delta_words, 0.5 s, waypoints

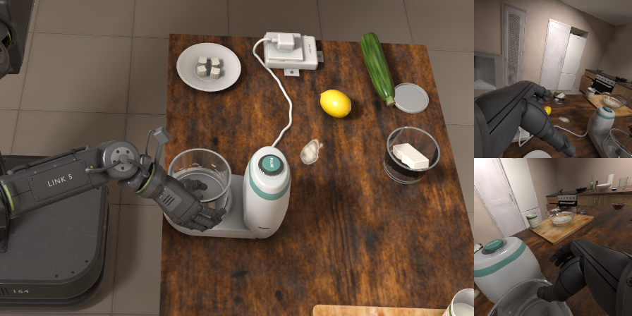R 54 1091 651, 62 65 43, 53 5 -85, 48, tips 13 9 105, 18 70 106, 3 69 105, -10 69 102, -23 72 92. L 10 908 1093, 16 57 -81, -98 15 -8, 81, tips 13 10 103, 18 -89 104, 3 -89 105, -11 -90 102, -24 -88 86. Camera 1232, 8 82 56, 100 -9 0

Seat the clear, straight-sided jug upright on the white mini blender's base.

R left 7 up 50 near 40 tipnear 2 ccw 2 tipright 2 open 1t500499500i500500500m500500500r500500500l500500500 L right 0 tipaway 0
